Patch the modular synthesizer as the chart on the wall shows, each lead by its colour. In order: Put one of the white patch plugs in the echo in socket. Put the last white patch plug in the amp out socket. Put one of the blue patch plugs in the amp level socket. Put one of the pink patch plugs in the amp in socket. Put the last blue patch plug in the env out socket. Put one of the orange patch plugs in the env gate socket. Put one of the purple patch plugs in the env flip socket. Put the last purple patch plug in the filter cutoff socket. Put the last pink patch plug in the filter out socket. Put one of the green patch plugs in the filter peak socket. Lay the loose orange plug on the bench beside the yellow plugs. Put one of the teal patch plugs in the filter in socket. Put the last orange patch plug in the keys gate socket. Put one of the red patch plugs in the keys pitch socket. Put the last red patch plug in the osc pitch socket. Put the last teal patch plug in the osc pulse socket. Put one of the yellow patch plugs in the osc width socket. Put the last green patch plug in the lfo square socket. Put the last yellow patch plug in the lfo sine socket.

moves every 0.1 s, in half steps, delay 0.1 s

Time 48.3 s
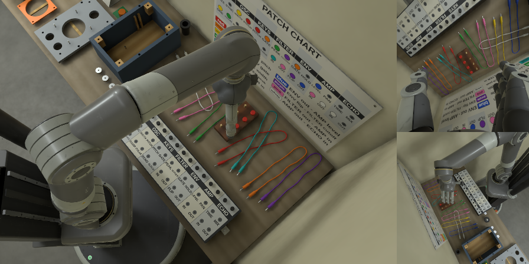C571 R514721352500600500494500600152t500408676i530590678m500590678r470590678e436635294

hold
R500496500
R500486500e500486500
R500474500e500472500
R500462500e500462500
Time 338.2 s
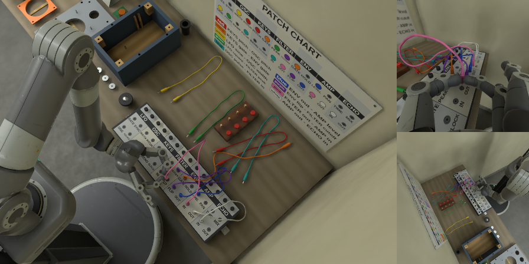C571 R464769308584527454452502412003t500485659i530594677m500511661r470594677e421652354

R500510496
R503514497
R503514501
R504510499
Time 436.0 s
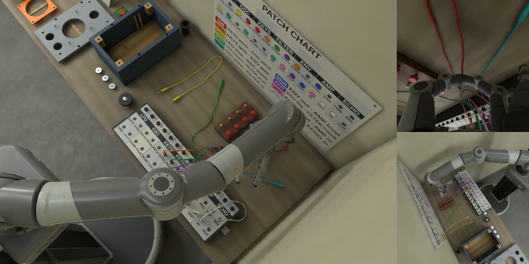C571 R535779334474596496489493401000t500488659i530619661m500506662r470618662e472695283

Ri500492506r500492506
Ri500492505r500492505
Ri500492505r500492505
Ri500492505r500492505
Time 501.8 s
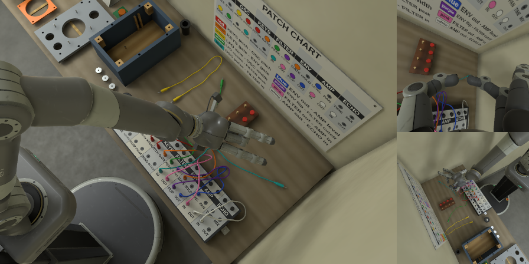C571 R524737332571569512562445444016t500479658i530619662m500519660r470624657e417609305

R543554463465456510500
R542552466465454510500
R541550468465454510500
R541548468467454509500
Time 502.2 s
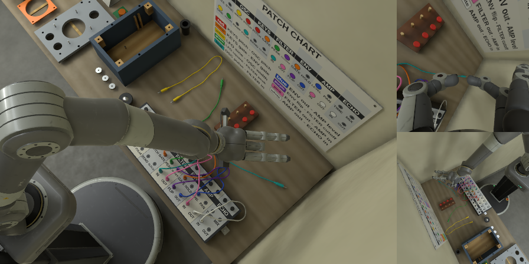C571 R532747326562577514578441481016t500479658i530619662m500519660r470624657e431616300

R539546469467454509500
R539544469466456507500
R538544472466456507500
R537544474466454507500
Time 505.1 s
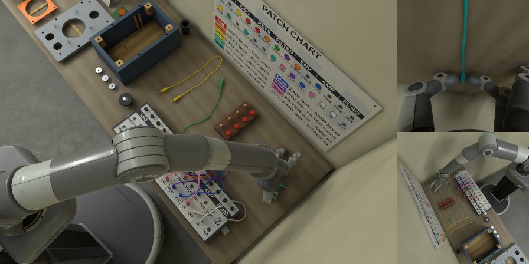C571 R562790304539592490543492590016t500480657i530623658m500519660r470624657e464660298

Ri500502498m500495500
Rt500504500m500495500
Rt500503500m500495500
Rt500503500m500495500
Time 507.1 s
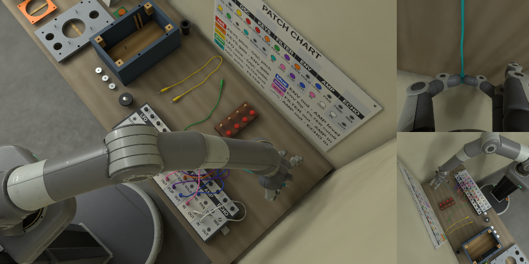C571 R562782304539592490543492590003t500484658i530605672m500511660r470601674e462654296

R486466508500502500500t500509495m500487492r500498500
R473436513504506499500m500486492r500498500
R468430513517520495500t500511494i500506496m500484491r500498501
R473444509531534492500
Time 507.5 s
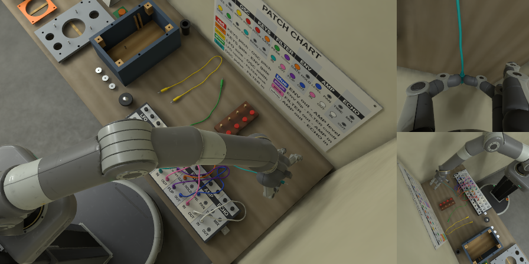C571 R559775306539591490544491589003t500484658i530602674m500511661r470596675e458647297

R476452505538542491500t500512493m500482489
R474454510538544491500m500481488
R468454513538544491500t500512492i500506496m500481487r500502499
R465456514536544494500t500513492i500507495m500480487r500504498
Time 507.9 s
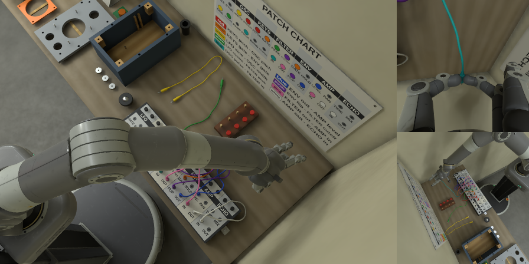C571 R553763308544590501567466566003t500485658i530603673m500511661r470595676e451634293

R463458515536544494500t500513491i500507495m500479486r500505497
R457462517536544494500t500514491i500507495r500504498
R451464522536544494500m500478485
R447466523535544495500t500515490m500477484
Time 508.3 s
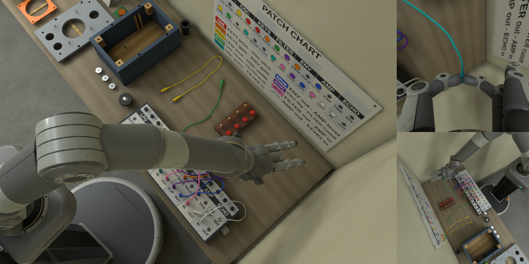C571 R544753312551585510581448528003t500485658i530605672m500511661r470600674e442623291

R444470522535546497500
R443472525535546497500
R441472526535544495500t500516490i500505497m500475483r500499500
R438472529535544495500
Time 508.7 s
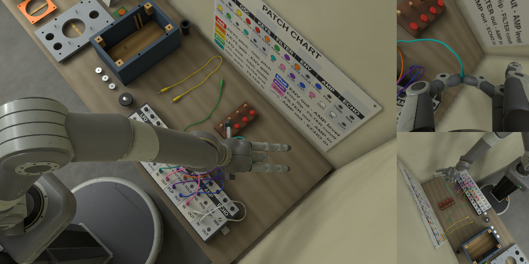C571 R532746317559580513581443483003t500485658i530606672m500511661r470601673e431614293

R435472530533546496500t500517489i500504497m500474482r500498501
R433472531532546494500
R431472532533544491500t500518487i500501499m500473480r500498501
R426474530534544493500
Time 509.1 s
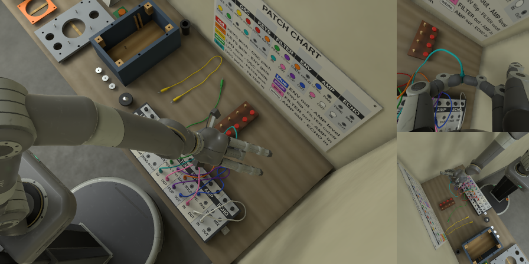C571 R518739324567573511564450442003t500485659i530607671m500511661r470599674e418607298

R419480528534546493500i500503498m500472479r500497501
R412488529533546491500
R407500526531546492500
R404512523529548493500e479500528
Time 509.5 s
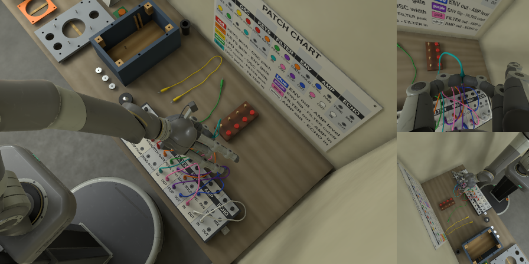C571 R502735329574567506539464415003t500485659i530605672m500511661r470597675e406603301

R395524518526550490500t500519486i500502499m500471478r500499501
R388536517521552487500
R384540518514548481500
R384542516509542475500e495556623
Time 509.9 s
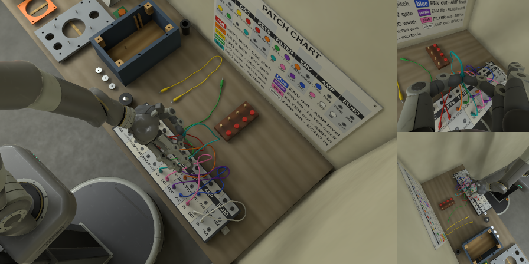C571 R477739333579561489497486401003t500485659i530607671m500511661r470596676e402605311

R393542513505536470500e487574634
R403542511502530467500
R410544512500524468500
R424550509499518475500
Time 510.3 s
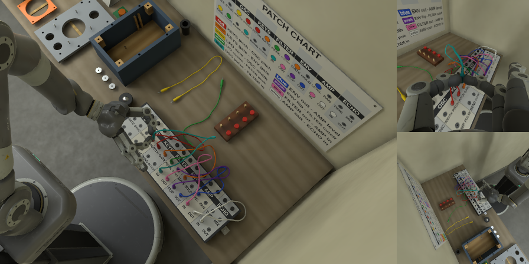C571 R453747335584544469467496406003t500485659i530608670m500511661r470595676e398619338

R443556503500512483500
R471560497499506492500
R491560495499502498500e500564543
R501552493e512550530
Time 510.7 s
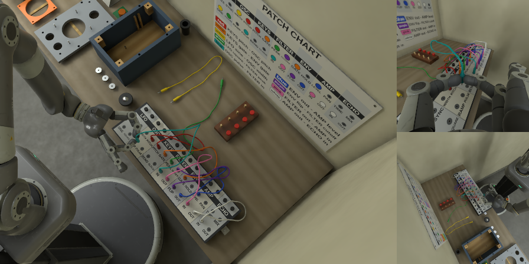C571 R440758336586532461458501409003t500485659i530608670m500511661r470595676e387638358

R504538494
R503518497
R500504500t500517488m500474481r500499500
R500500500t500514490i500498501m500478485r500496502
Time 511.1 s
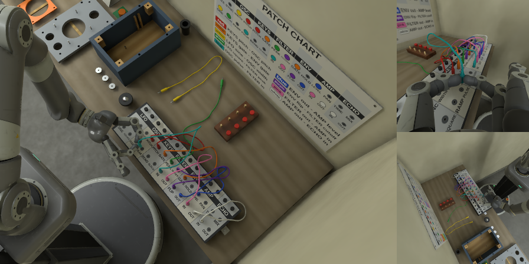C571 R441767334586531460458501409003t500485659i530608670m500511661r470595676e389646363

Rt500511493i500497502m500483490r500494502
R500502500t500509493m500486491r500497501
R499514503503500501500r500501500
R497526503504502500500t500509494i500501499r500503499
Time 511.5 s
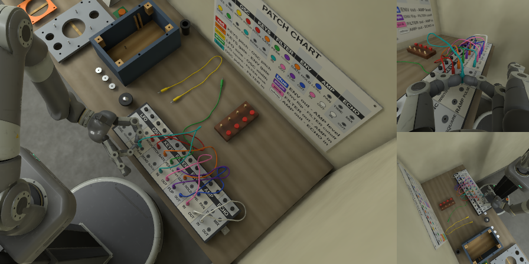C571 R441767334586532461458501409003t500485659i530606672m500511661r470590678e389646363

R499524503
R502516499
R503512497i500504497r500502499
R504512499
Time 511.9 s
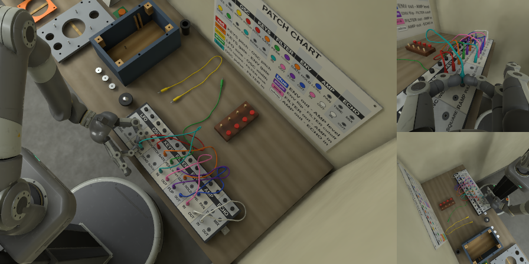C571 R441772335586533460457503410003t500485658i530602674m500511661r470593677e389651365

Rt500510493m500484490
R501506502t500512492i500506496m500481488
Rt500514491m500479486
R499506503t500516490m500476484
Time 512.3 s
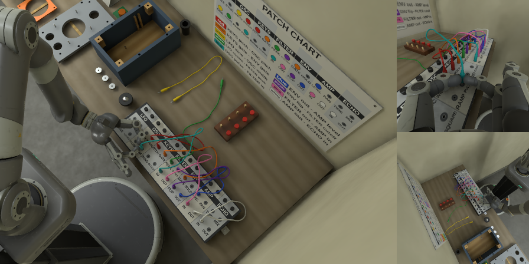C571 R441773334586533460457502410003t500485658i530601674m500511661r470594677e389652366

R499506503t500517488m500474481
R501506502t500519487m500471479
R501506502t500519486
R501506502
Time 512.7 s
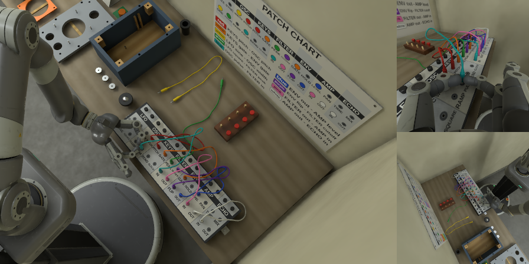C571 R441774334586533460457502410003t500485659i530602674m500511661r470594677e389653366

R499506503
R499506503
hold
R501502502
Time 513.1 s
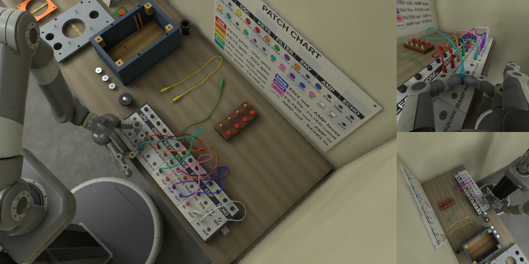C571 R441775334586533460457502410003t500485659i530602674m500511661r470594677e388654367

hold
hold
hold
R501498502
R501494502e507494495
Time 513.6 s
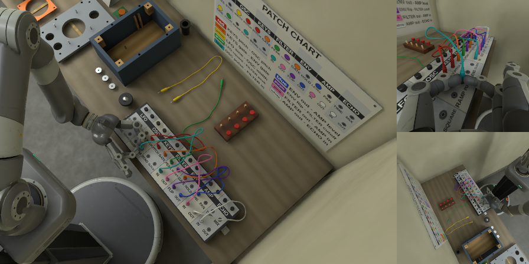C571 R441775334586533460457502410003t500485659i530602674m500511661r470594677e388654367

R500490500
R500486500
R500482500499500496500
R500484500495500493500t500516488i500505497m500475483r500499500
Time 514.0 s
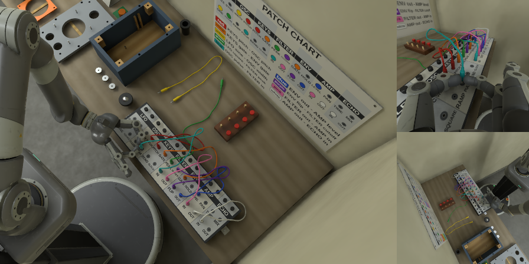C571 R441773335586533460457503410003t500485659i530602674m500511661r470594677e389652366

R498486501495498493500t500513491i500503498m500480488r500495502
R498488501495498493500t500509493m500486492
Ri500502498r500499501
Ri500504497r500502499
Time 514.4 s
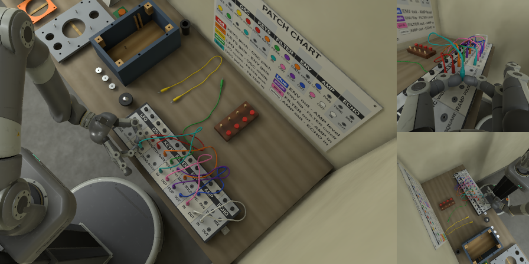C571 R441770335588527460458501409003t500485658i530602674m500511661r470590678e386653366

hold
hold
R494482507500500506500i500507496r500502499
R486466514503500518500
